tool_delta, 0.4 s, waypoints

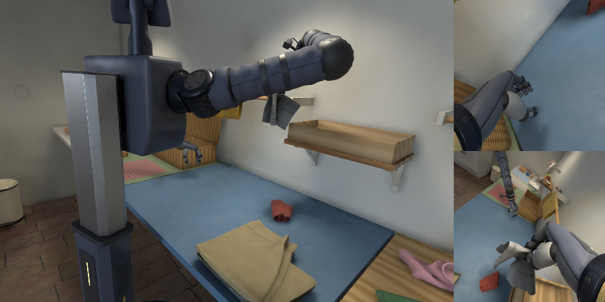R 198 43 999, -7 100 1, -59 -6 81, 0, tips 15 33 124, 21 47 124, 5 47 125, -13 47 122, -27 49 109. L -163 448 1306, 14 99 4, -95 15 -28, 36, tips 15 -21 125, 21 -73 125, 4 -72 125, -13 -73 122, -27 -75 109. Base. Camera 556, 1 27 96, 100 -5 0

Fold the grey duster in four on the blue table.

R514554559502506497500t503529487i498484492m500492495l500501500 L500500500t500501500i500500500m500500500r500500500l500500500 B500500500
